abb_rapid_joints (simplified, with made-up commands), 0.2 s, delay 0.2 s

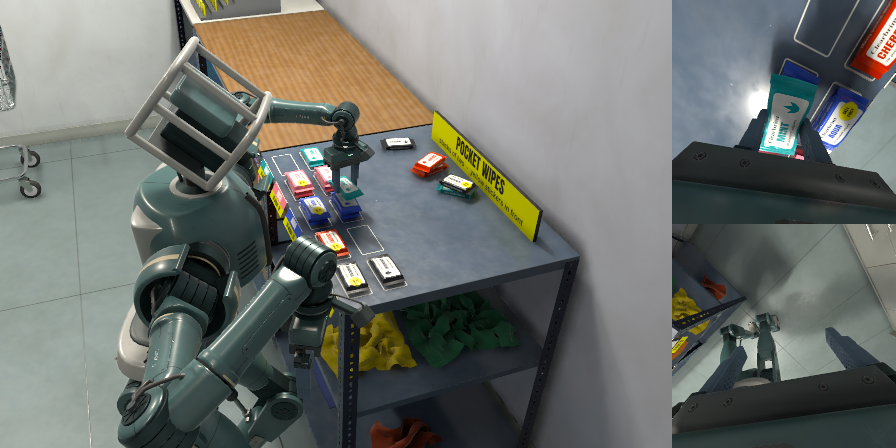R joints 145 80 -107 126 -59 114 -124, 278 -333 250, -1 0 -100, -9 -100 0, 110. L joints 101 103 -97 117 -90 93 -43, 298 480 72, 1 -2 -100, -83 -55 0, 44. Torso joints 346. Base. Camera 355 -1083 1065, -4 81 -58, 100 6 1
T_ROB_R: MoveAbsJ [145.0,80.2,-107.1,125.7,-59.0,114.3,-123.6], v10, fine, tool0;
T_ROB_R: g_MoveTo 110.0;
T_ROB_L: MoveAbsJ [100.9,103.1,-97.3,116.7,-89.9,93.3,-42.8], v10, fine, tool0;
T_ROB_L: g_MoveTo 43.6;
Set_torso [345.7];
Set_base [0.0,0.0,0.0];

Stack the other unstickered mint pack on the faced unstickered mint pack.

T_ROB_R: MoveAbsJ [144.9,80.2,-107.2,125.8,-59.1,114.2,-123.6], v10, fine, tool0;
T_ROB_L: MoveAbsJ [100.7,111.4,-95.4,103.0,-92.3,94.8,-69.5], v400, fine, tool0;
T_ROB_L: g_MoveTo 43.2;
